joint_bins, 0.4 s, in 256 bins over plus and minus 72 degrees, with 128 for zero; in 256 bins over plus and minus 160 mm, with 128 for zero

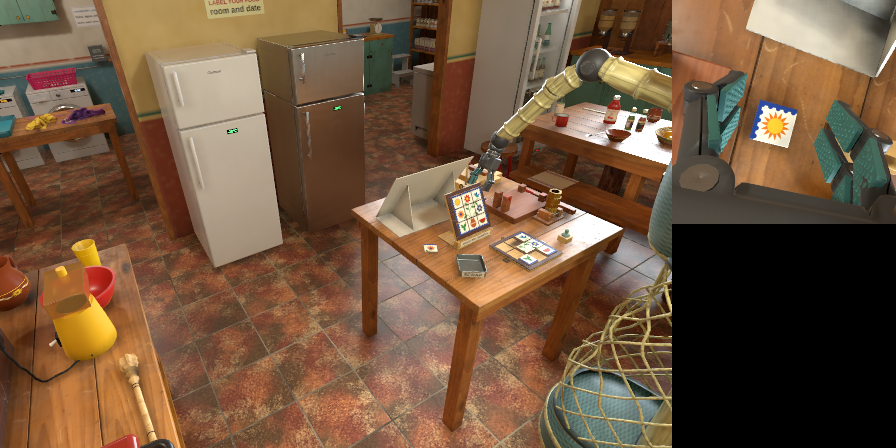R joints 108 0 0 72 -139 39 -115, 904 -127 83, 7 42 -91, 99 -14 1, 76. Torso joints 834. Base. Camera -76 1477 1001, 68 -51 -53, -62 -78 -5

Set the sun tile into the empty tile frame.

122 128 128 124 129 127 127 148 128 128 128 128
